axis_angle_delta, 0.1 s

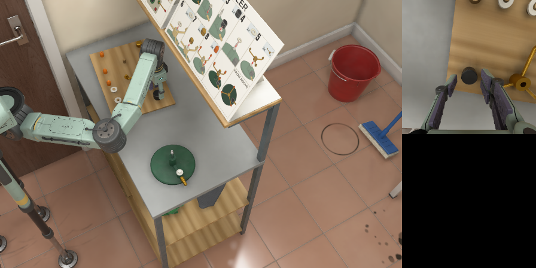R 756 -91 56, 0 0 -100, 7 100 0, 50. Base. Camera 175 -1109 1601, 33 41 -85, 80 -60 2

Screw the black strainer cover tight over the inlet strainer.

position: 0.1 0.1 -1.6
base: 0.0 0.0 0.0
